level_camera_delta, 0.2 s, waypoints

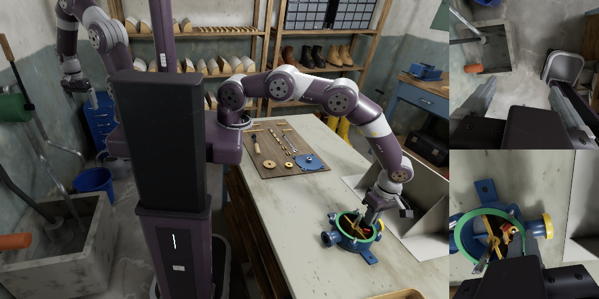R 510 646 534, 0 100 0, 95 0 30, 9. L -625 453 995, 0 100 0, 100 0 -8, 94. Base. Camera 716, 1 56 83, 100 -2 0

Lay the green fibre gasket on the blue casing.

R499503500500500499498 L500500500500500500500 B500500500
